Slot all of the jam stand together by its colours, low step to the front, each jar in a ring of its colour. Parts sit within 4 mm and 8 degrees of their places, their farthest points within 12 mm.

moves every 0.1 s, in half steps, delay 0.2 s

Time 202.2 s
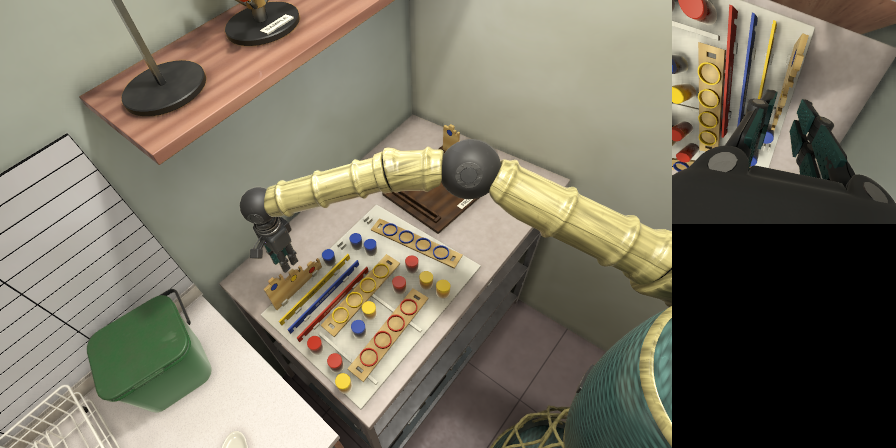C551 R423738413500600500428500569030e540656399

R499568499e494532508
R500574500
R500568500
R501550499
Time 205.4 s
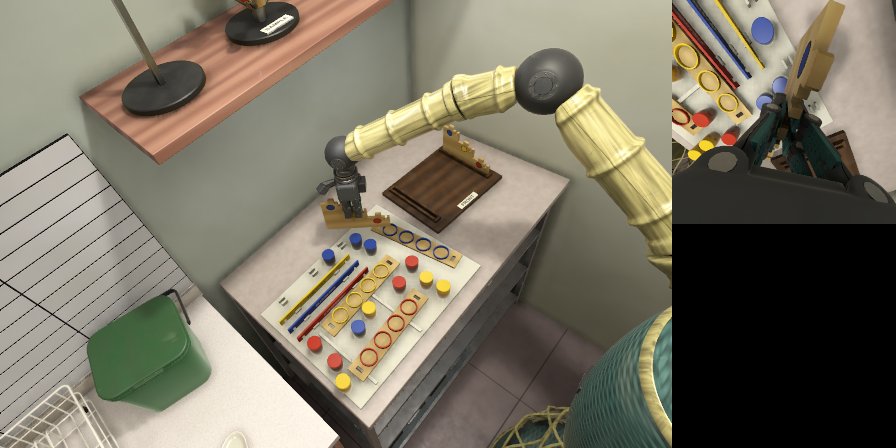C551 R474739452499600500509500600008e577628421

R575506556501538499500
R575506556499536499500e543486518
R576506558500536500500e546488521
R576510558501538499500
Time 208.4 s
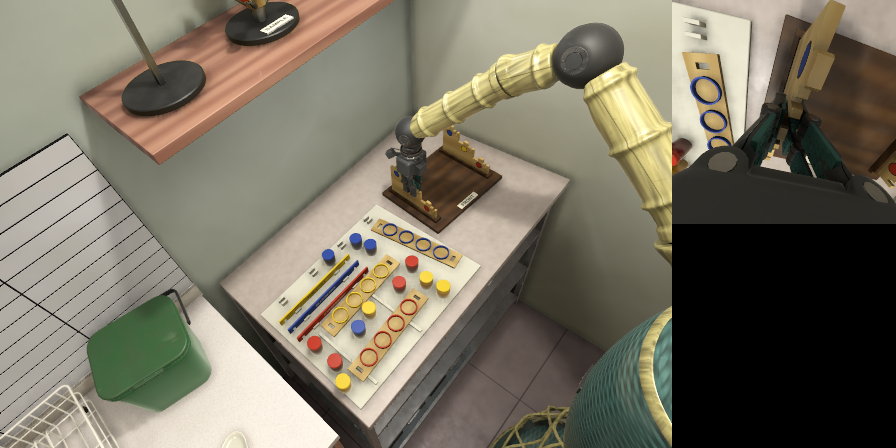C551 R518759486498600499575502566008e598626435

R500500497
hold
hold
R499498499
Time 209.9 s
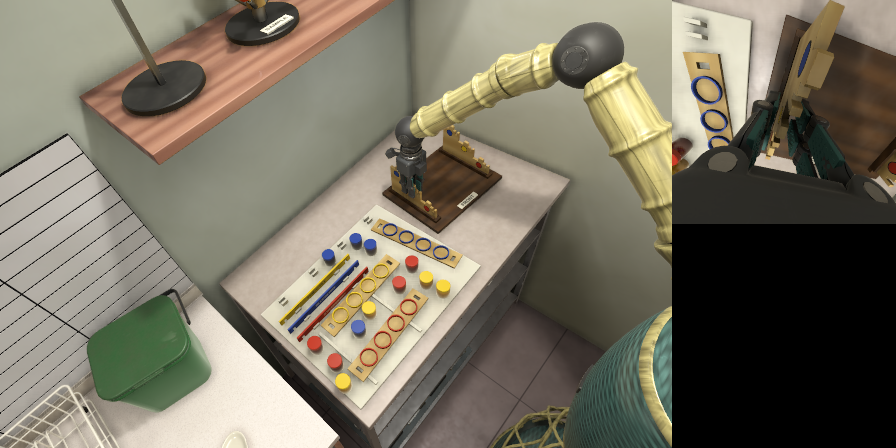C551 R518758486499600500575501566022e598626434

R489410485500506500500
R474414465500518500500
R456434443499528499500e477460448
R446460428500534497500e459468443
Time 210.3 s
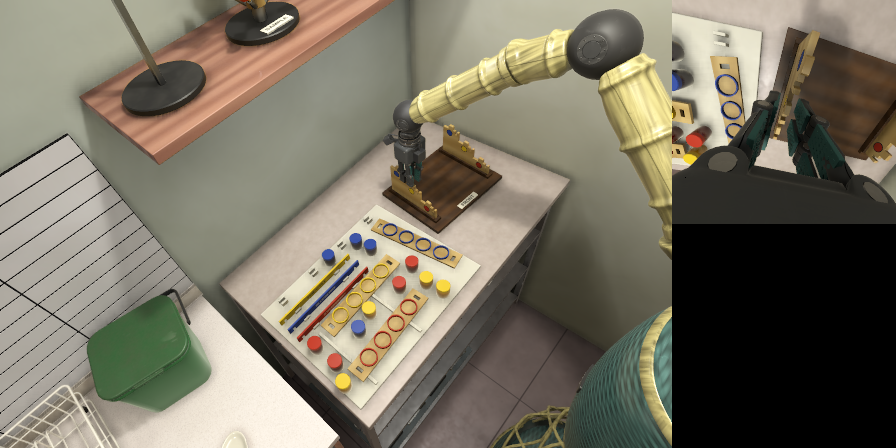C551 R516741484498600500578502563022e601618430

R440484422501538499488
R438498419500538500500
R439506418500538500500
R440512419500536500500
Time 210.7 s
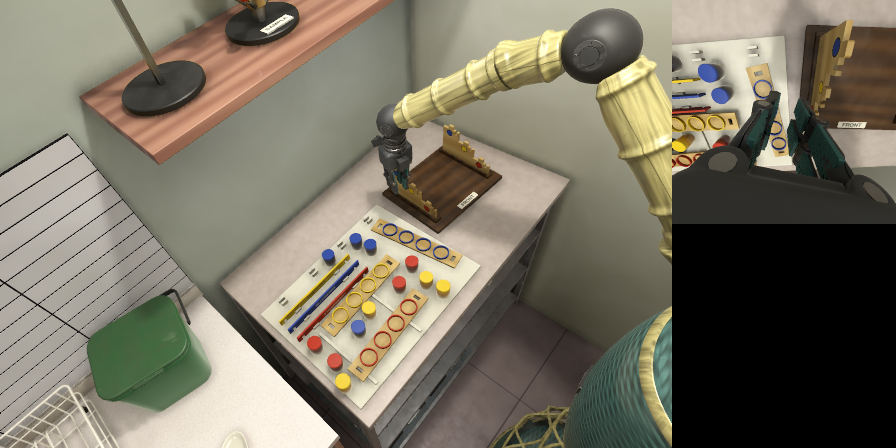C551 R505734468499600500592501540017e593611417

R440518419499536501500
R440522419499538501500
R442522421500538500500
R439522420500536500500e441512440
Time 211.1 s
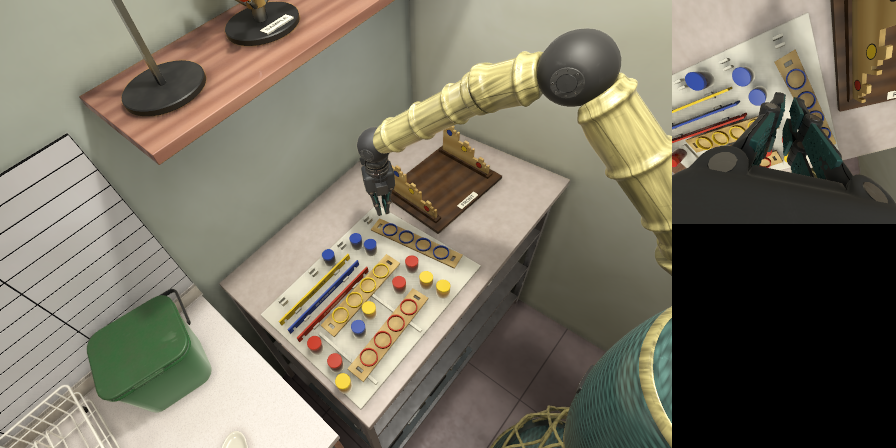C551 R491737450499600500599501513010e579609402

R439522420500536500500e445516442
R442524421500538500500
R442524421500538500500
R440522419500538500500e450522445
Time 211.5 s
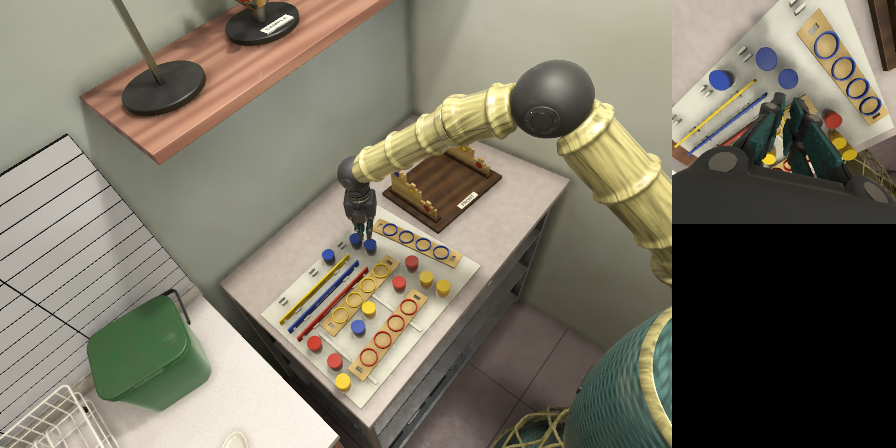C551 R478742432499600501599501484010e565612388

R440524419499536501500e465524473
R442526423499536501500e473526494
R443526425500538500500e477528504
R444532426500536500500e475534509
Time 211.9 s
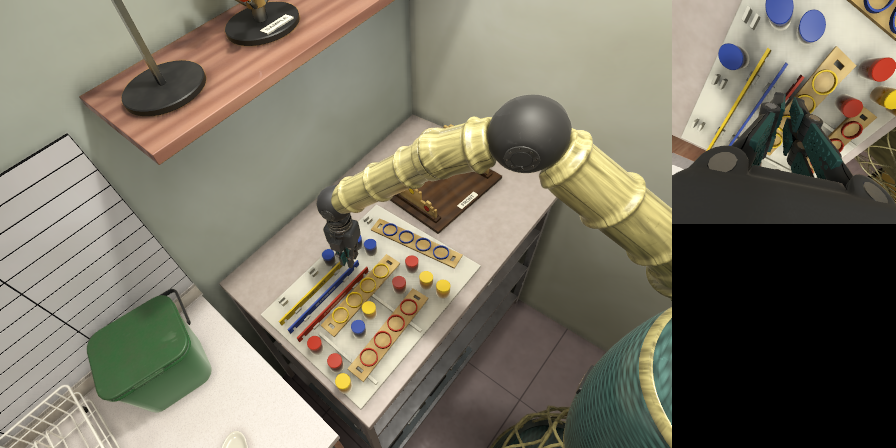C551 R465748414500600500590500457010e554617376

R448538434500532503500e475538511
R463544450499526501500e479538522
R479540471499518501500e484532528
R492534488e493524525
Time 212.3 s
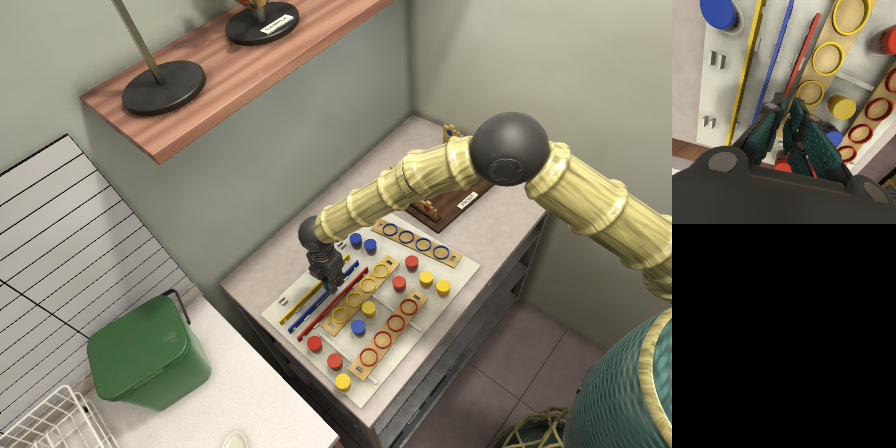C551 R454755399500600500576500435010e548624377

R497524497e497516521
Re499508511
R500504500
hold
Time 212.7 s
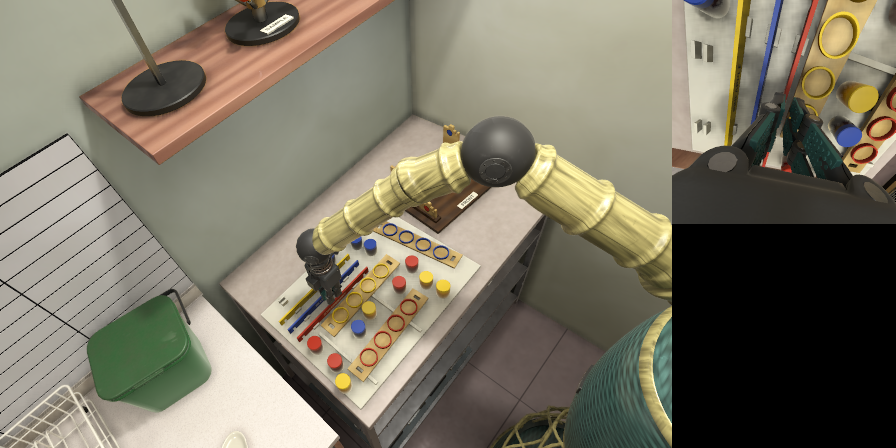C551 R452762396500600500573500431010e546630382

hold
hold
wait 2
R500510500
R499522501
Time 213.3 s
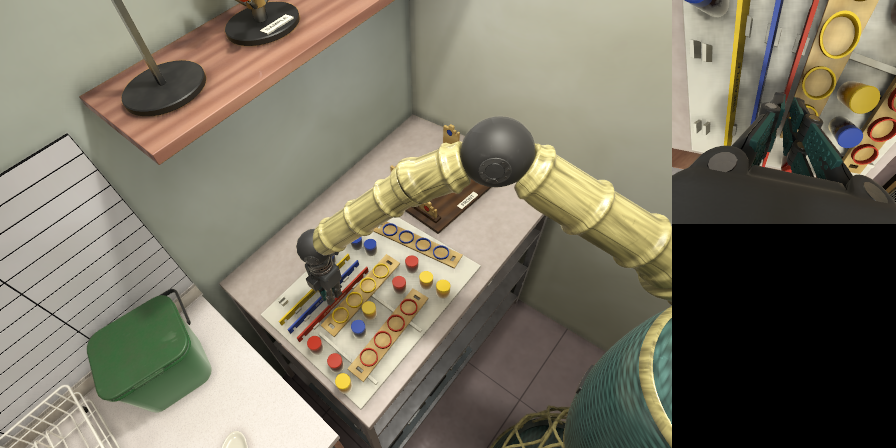C551 R452762396500600499573500431010e546630382

R499534501
R500536500
R501532499
R501522499
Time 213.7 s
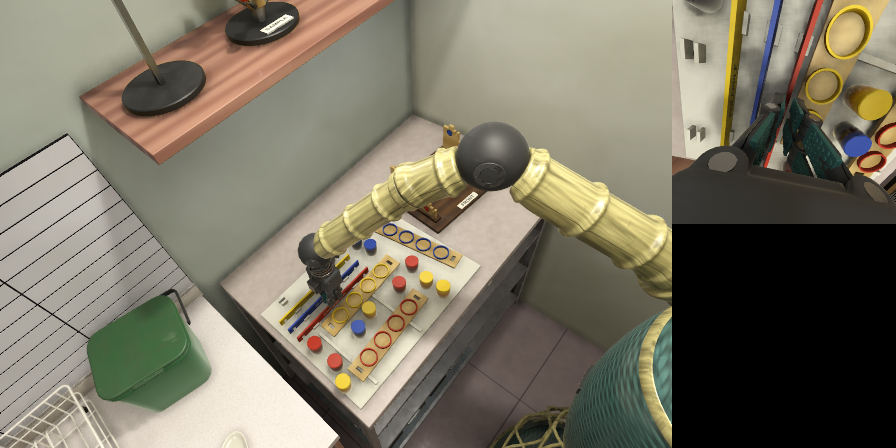C551 R452768397500600499573500431010e544633383

R500510500
hold
R500500500
R500500500500502500490
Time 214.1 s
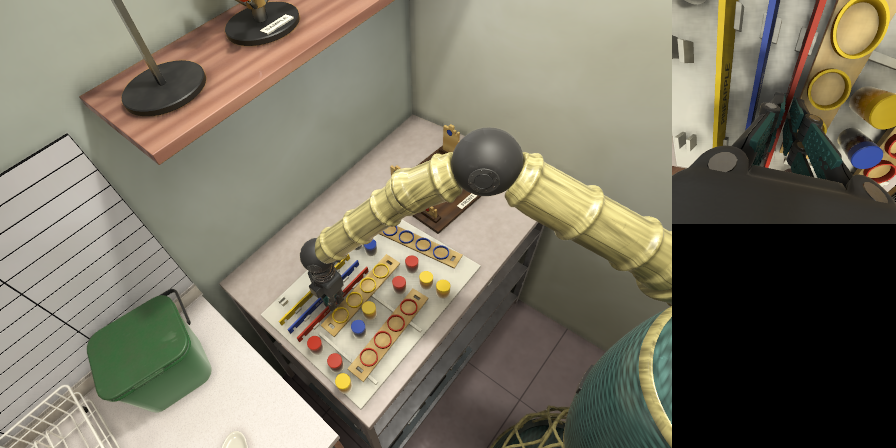C551 R452772396500600499573500431010e542636383

hold
R500500500500500500500
hold
hold
hold
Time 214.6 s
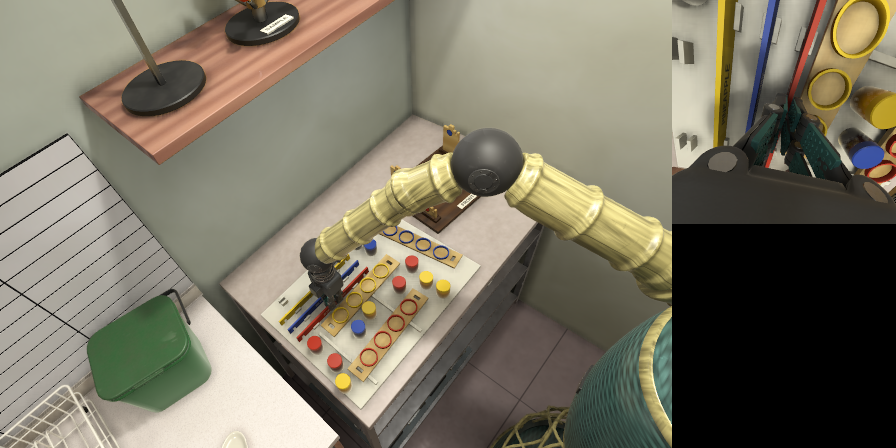C551 R452772397500600499572500431005e542636383

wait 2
R500482500e510490505
R504460502e517476504
R515434511501500501500e531454502
R529418523e544440506
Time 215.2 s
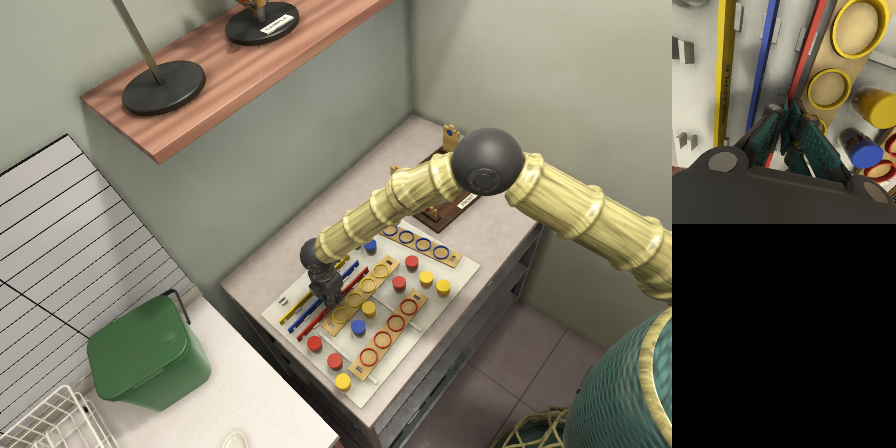C551 R452771397500600499572500431004e543635383

R550426541501502501500e556438517
R568446557501502501500e561442526
R577466568501502501500e561450531
R581476569504502502500e559456533
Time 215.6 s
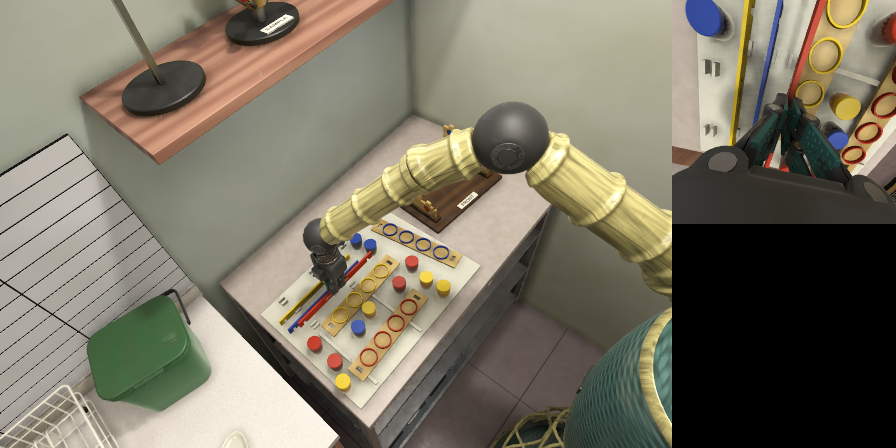C551 R458756402498600501572502430004e552623385

R584488569504502502500
R584492569503502503500
R583496571501502501500
R583496571503502500500e555476534
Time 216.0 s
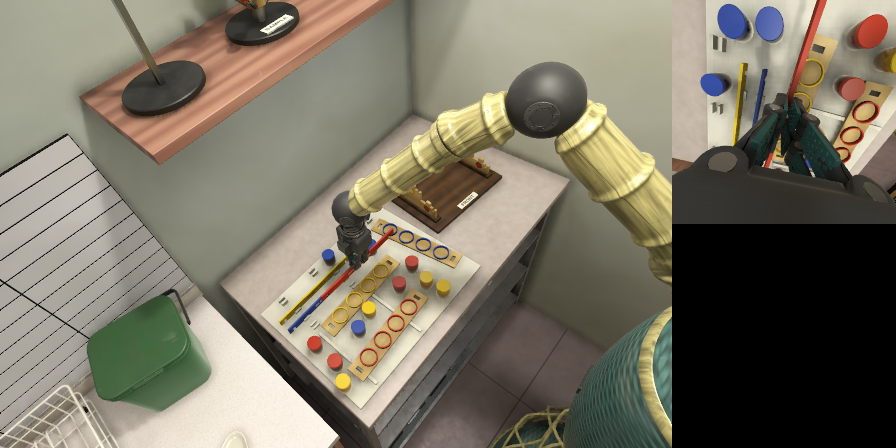C551 R476750417496600503571505430004e566613392

R583496571504502502500e558478534
R584496569504504502500e559480533
R584496569504504502500e556482533
R583496571504502502500e558484531
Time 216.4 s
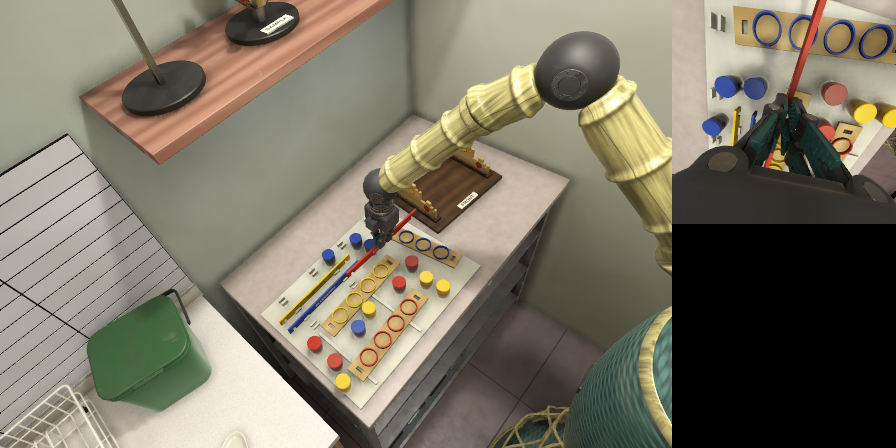C551 R494749433494600505570508429004e579608400

R581496569504502502500e558488531
R581496569503502503500
R584496569503502503500
R584498569504502502500
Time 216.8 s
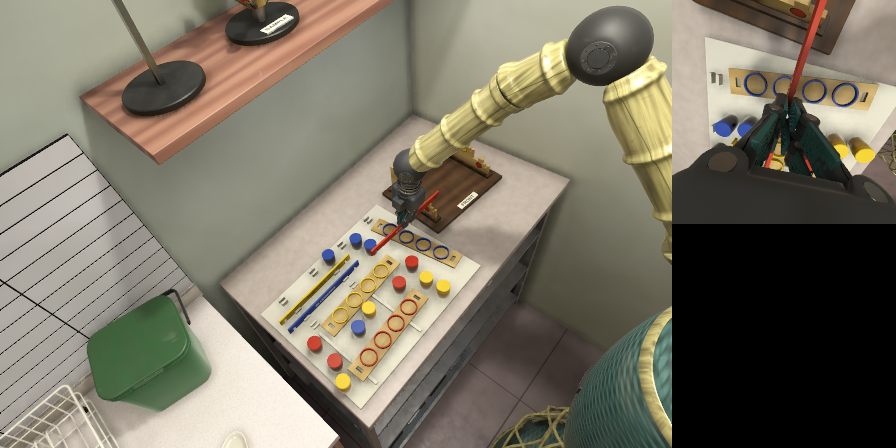C551 R512749449492599508568511427004e592605408

R583496571504502502500e558494528
R581496569504502502500e564498532
R583498571504502502500e565500530
R583498571504502502500e564502529
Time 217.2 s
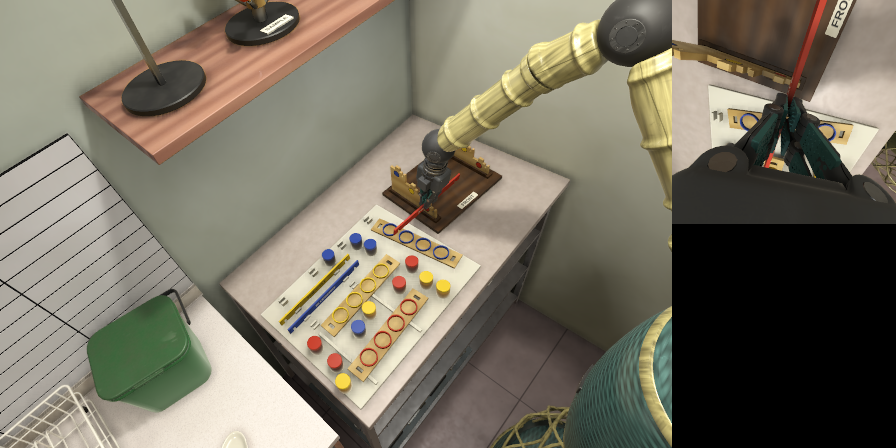C551 R531748465490599510566514427004e606603415

R580502568504504502500e562506530
R576512563
R561524550503502500500
R541532536
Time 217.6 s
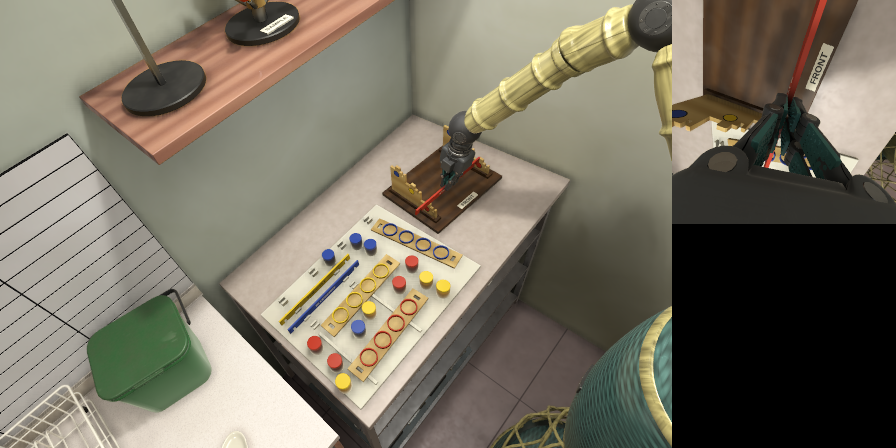C551 R549748481488598513565518426004e621604423

R520532519
R507524505
R500514497
R497506497501500501500
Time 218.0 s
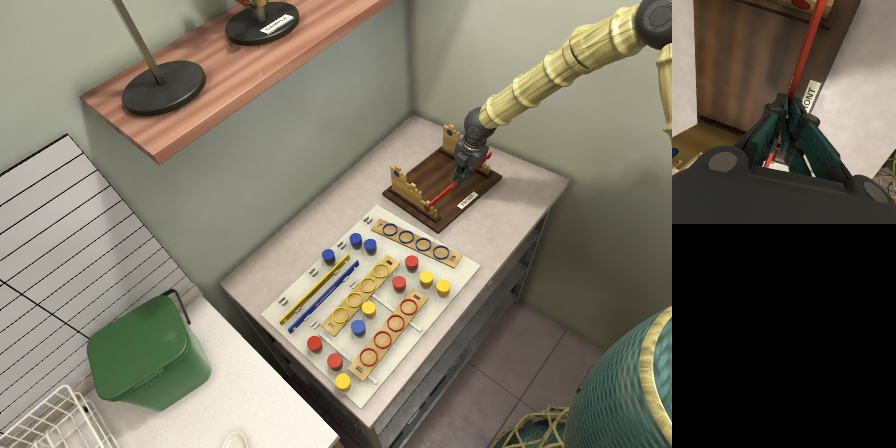C551 R559754489488598514564518426004e626608428

hold
hold
hold
hold
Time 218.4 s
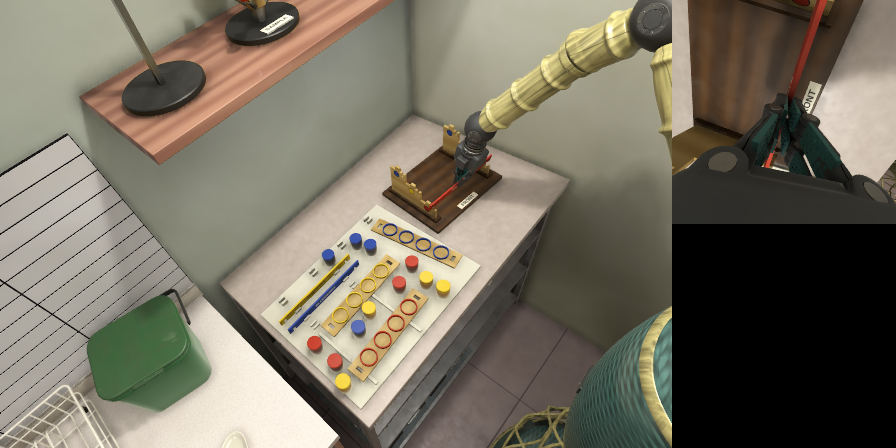C551 R559756489487598515564519426004e624609429

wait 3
R501504499
R501508499
R500508500
R500508500
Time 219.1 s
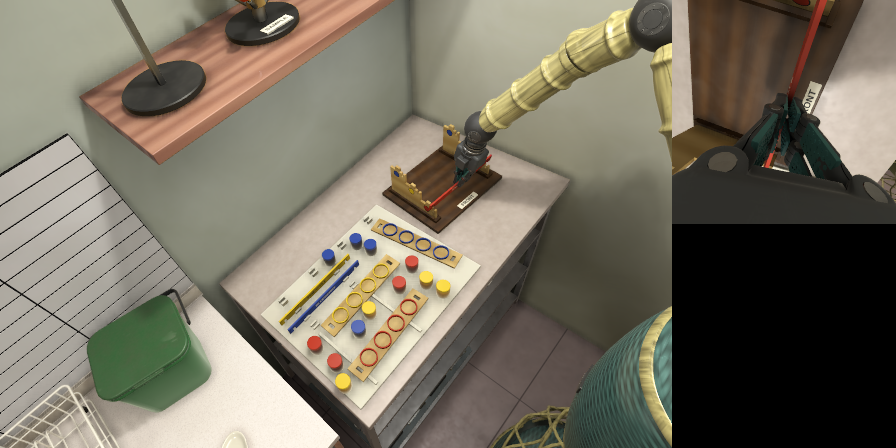C551 R559757489487598514564519426004e624609429

R500508500
R500506497
R499506499
hold
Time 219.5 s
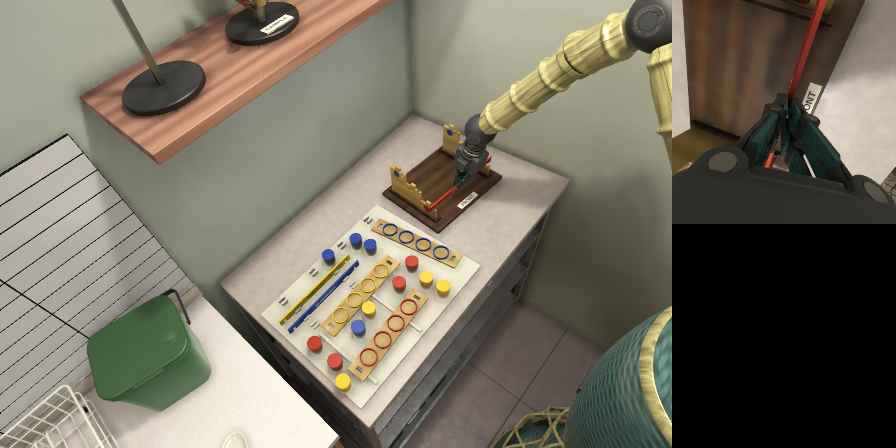C551 R559758489487598515564519426004e623609430

hold
R501500499
hold
hold
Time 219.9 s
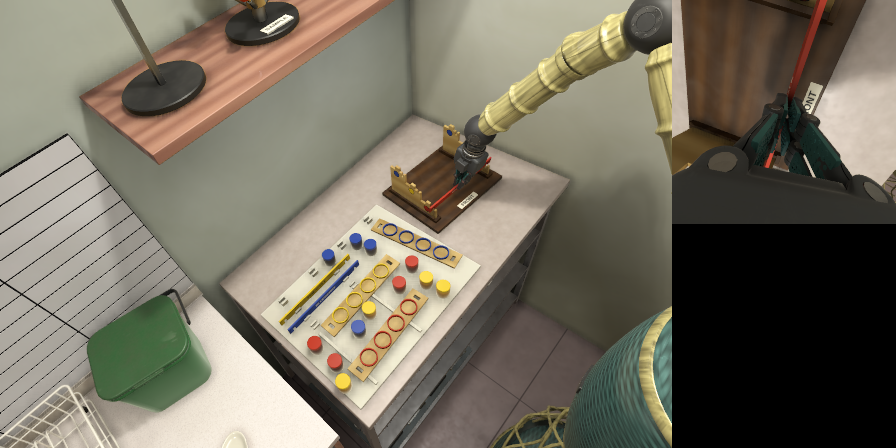C551 R559759489487598515564519426004e623610430

R500506500
R500512500
R501516499
R500518500499500499500
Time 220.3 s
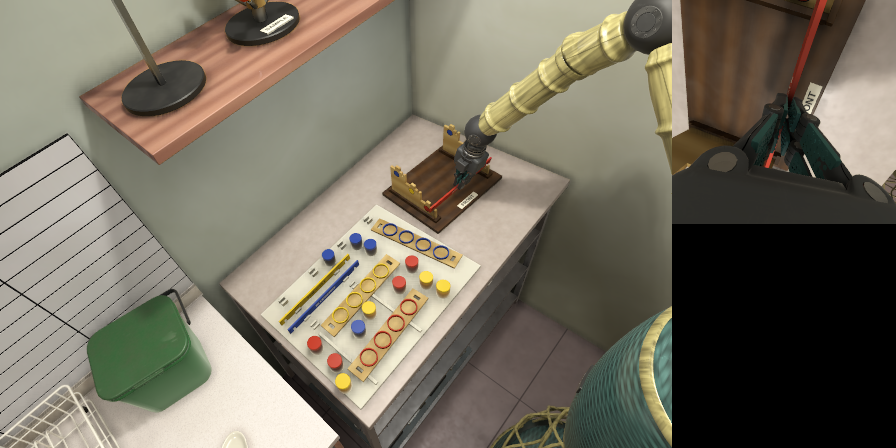C551 R559759489487598515564519426004e623610430

R499516501492500494500e500520518
R497514503484500488500e506528527
R500516506482500484500e492532526
R499514501482500484500e487530525
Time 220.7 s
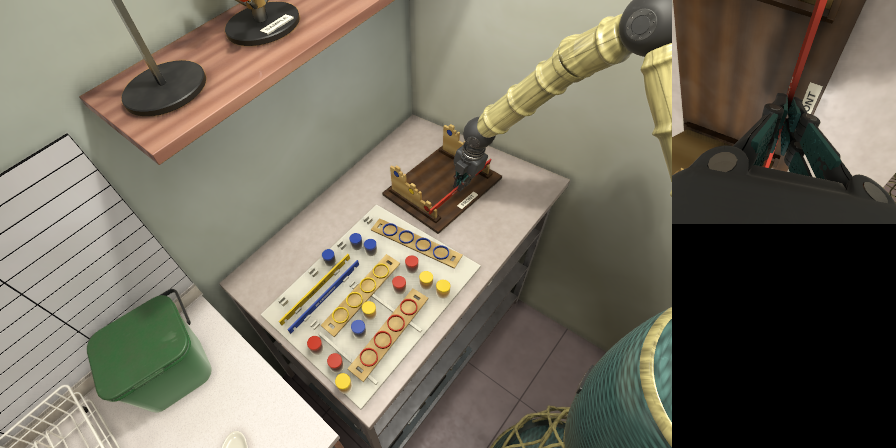C551 R559761489489599512564517425004e623612432

R499516499488500492500e502528526
R503518500
R503522500
R503520500
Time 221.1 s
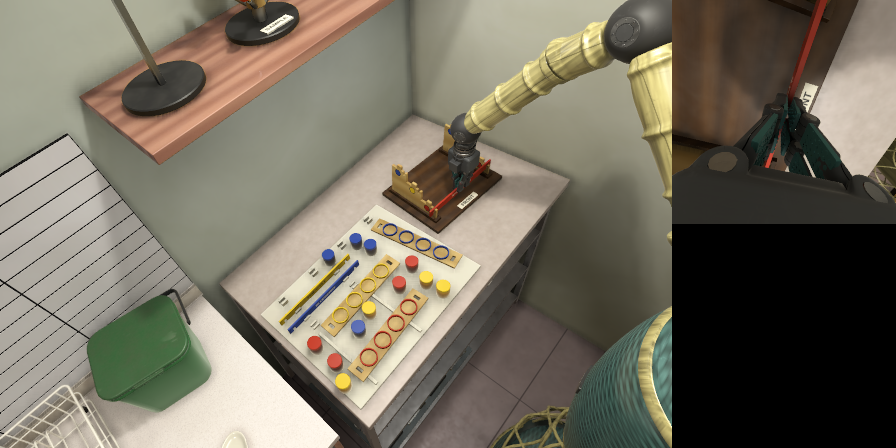C551 R558764490500600501565501424004e620617436

R500510497
R503502500
R503500500
hold
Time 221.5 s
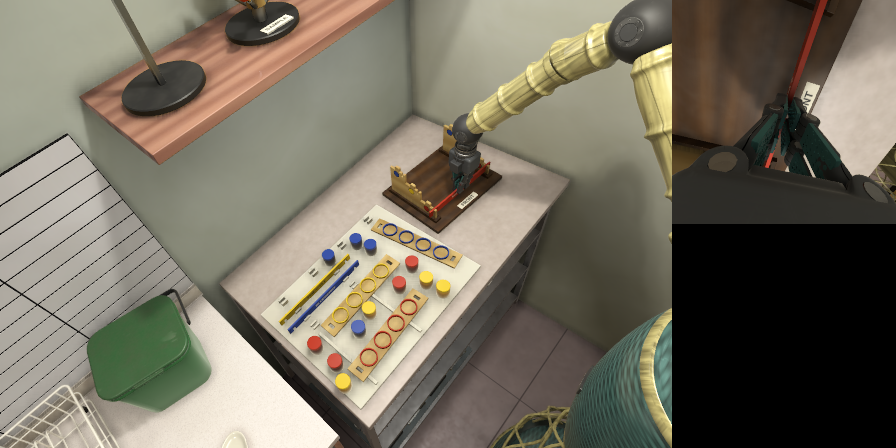C551 R558765490498600500565502424004e622619438

hold
R500500500502500496514
hold
hold
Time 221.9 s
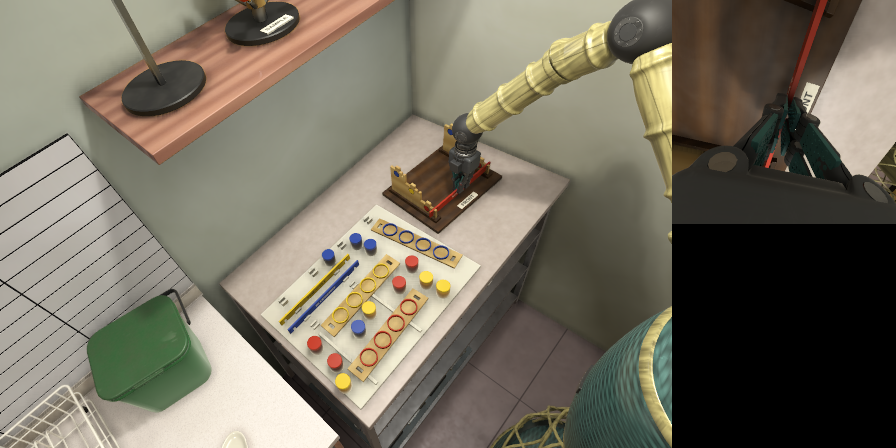C551 R558765490498600500565501424004e622619437

hold
R499488499
R500472500
R490456482
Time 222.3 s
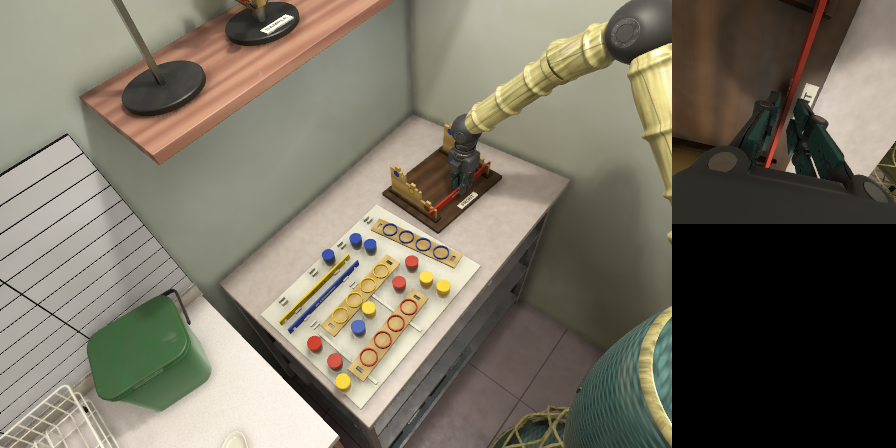C551 R558765490499600501565501424020e620618437

R473450452500498500500e500462465
R456456424e487460458
R448472410500496500500e467464454
R444488405500496500540e456470454
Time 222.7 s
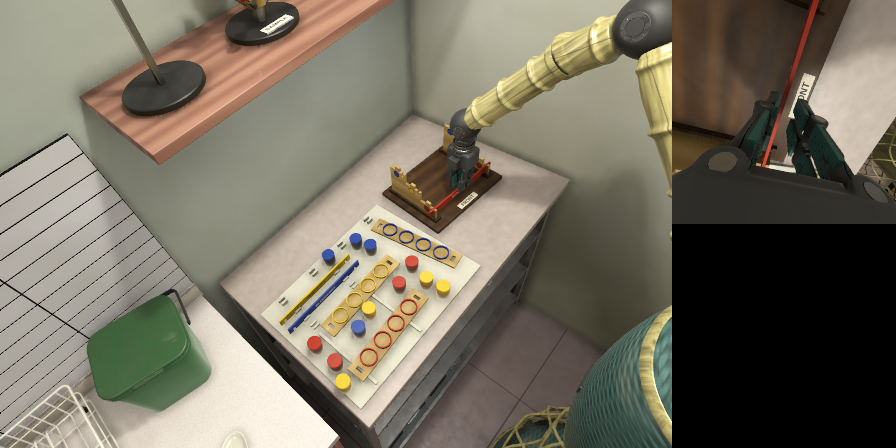C551 R556757485499600501566501425020e621613432

R444498405500498500540e453478456
R443498404499496501540
R444498402497496500527
R444498402499496499500e450484454
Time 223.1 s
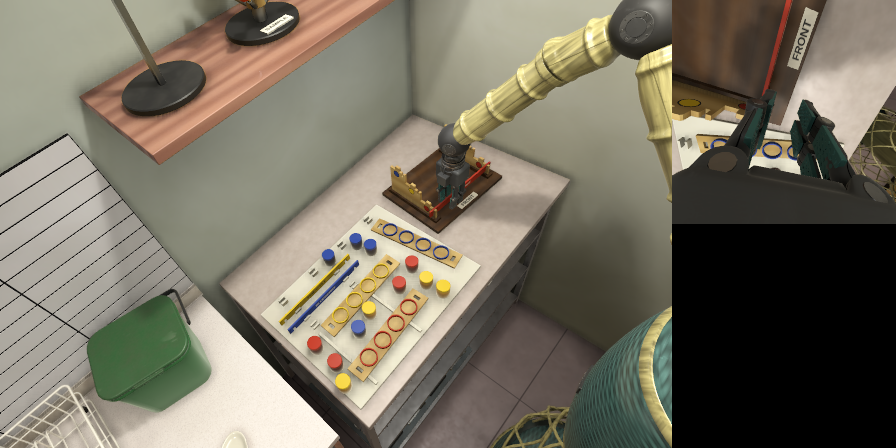C551 R544754465499600501567501426043e612606422

R444498402500496500500e453486454
R444498405e453486454
R445498404499498501500e453490454
R444498405497496500500e454492452
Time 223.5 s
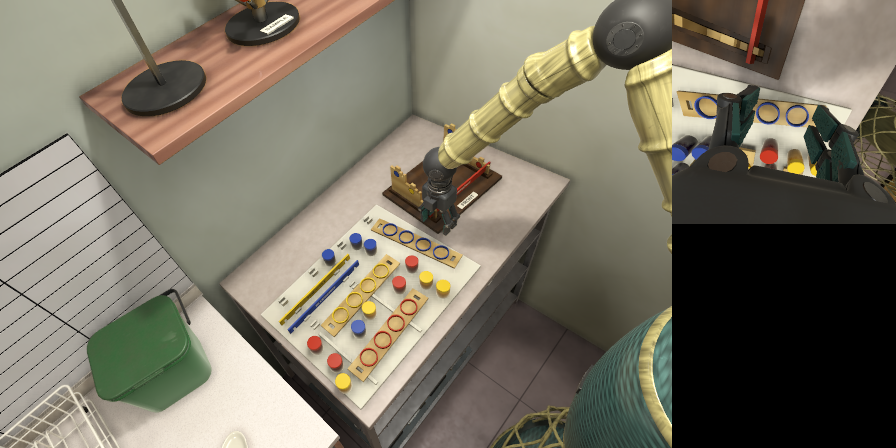C551 R532753444500600501570501428070e600602411

R444498405497496500500e456496451
R444498405499496501500e456496451
R445498404499496501500e457498450
R444498405500496500500e456500448
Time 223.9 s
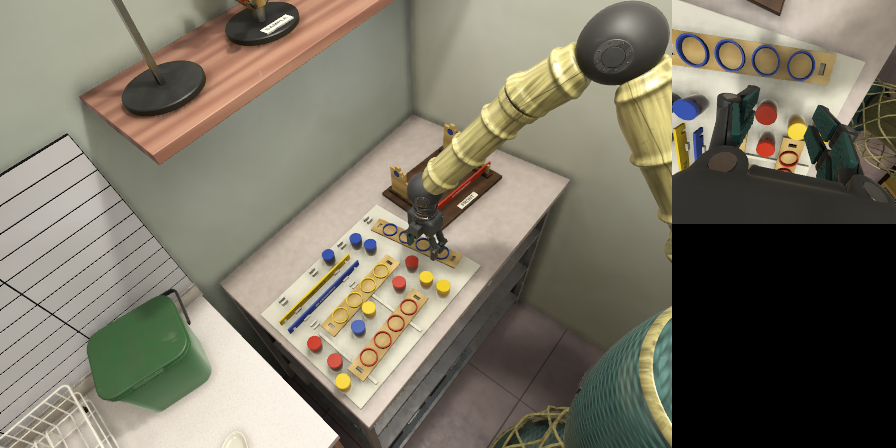C551 R520753423500600501571500430070e589600399

R444498405
R444498405499498501500
R444500405499496501500
R445502407499496501500e461510451
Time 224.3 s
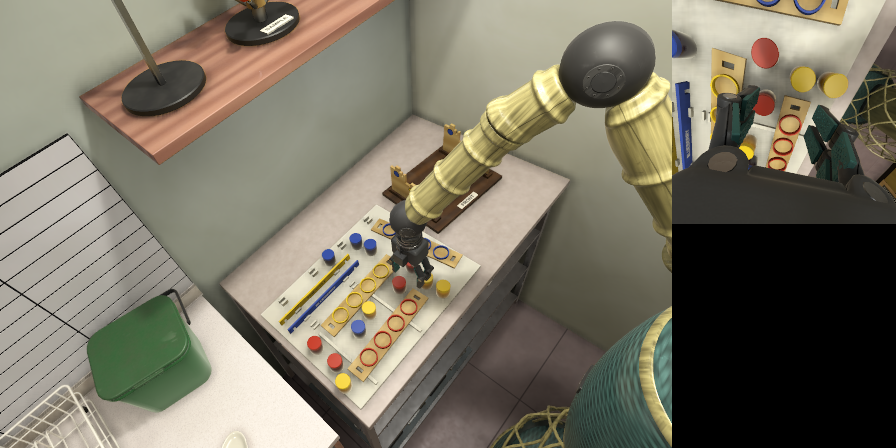C551 R508753401500600501573501432070e579599386

R447508408499496501500e460514455
R455518420e458518460
R464530439e458524471
R478534463499498501500e465524483
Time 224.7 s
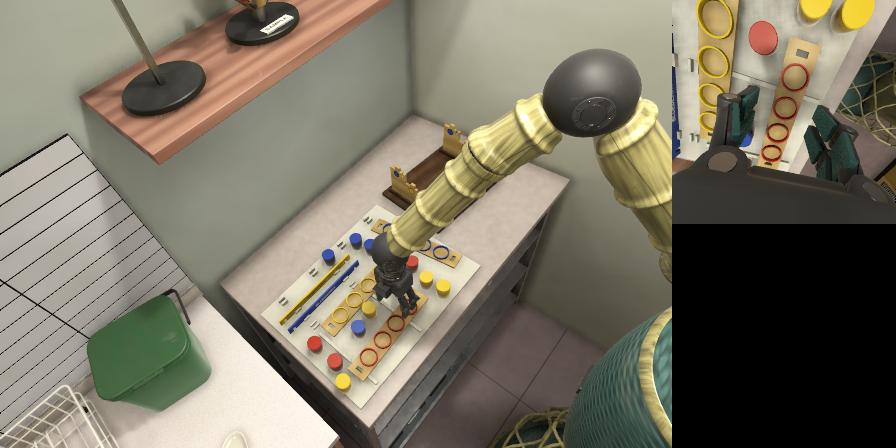C551 R496754380500600500575500434070e570601373

R492532485e476520497
R499520499
R500510500500500500500
R500504500
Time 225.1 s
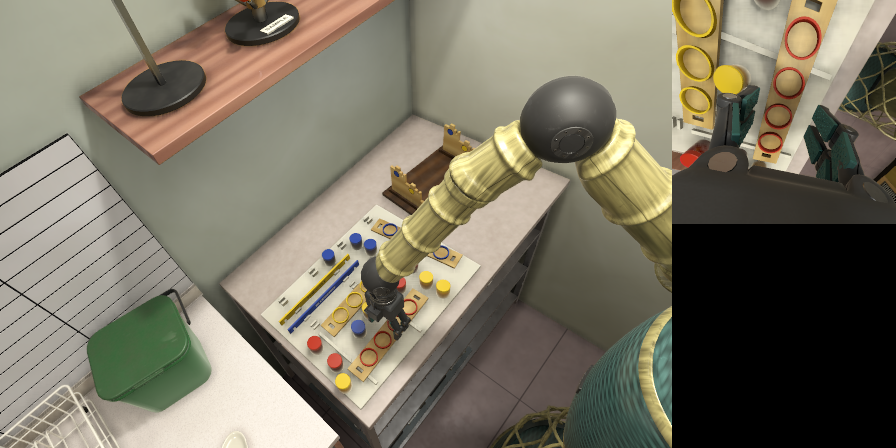C551 R490761371500600500576500435070e562606368

hold
hold
hold
hold
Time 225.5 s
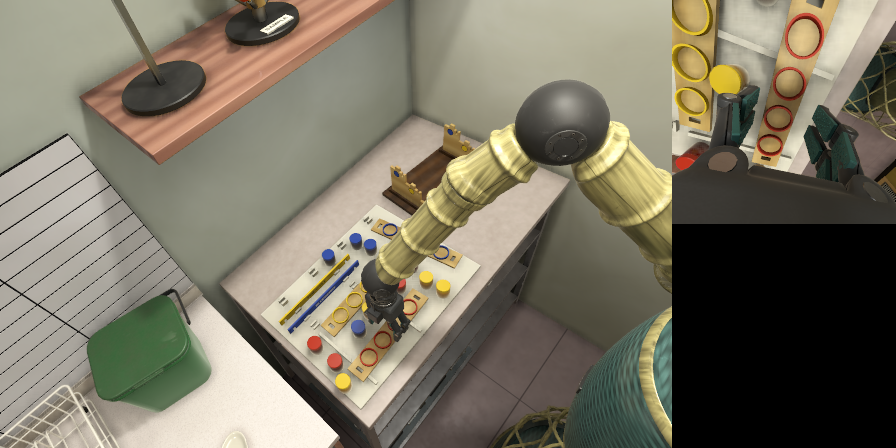C551 R490762371500600500576500435070e561607368

hold
R500510500
R501524501
R501540501
